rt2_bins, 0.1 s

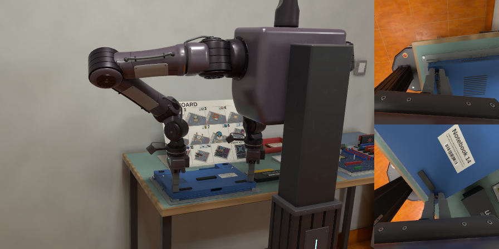R 232 -24 46, 0 0 -100, 88 -47 0, 7. L 232 276 45, 0 0 -100, 98 -19 0, 8. Base. Camera -911 690 570, 90 -36 -24, -36 -93 2

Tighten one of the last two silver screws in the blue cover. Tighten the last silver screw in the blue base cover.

0 128 128 128 128 128 121 203 128 128 128 128 128 120 203 128 128 128
